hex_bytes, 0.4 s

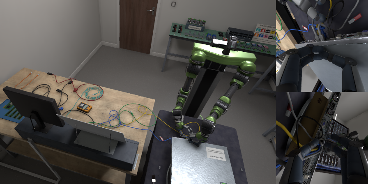R 541 1205 710, 45 -12 -89, 45 -83 34, 22, tips 0 -17 146, 12 31 147, -12 13 146. L 523 1169 631, -52 85 7, 68 47 -56, 0, tips 0 1 126, 12 -5 128, -12 -3 130. Base. Camera 2107, 6 70 71, 100 -8 0

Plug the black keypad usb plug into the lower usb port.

7FA81C785800800800D2E8008008008008008008008008007F97FB7F4800800800FFF80080080080080E7F7800800800800800800
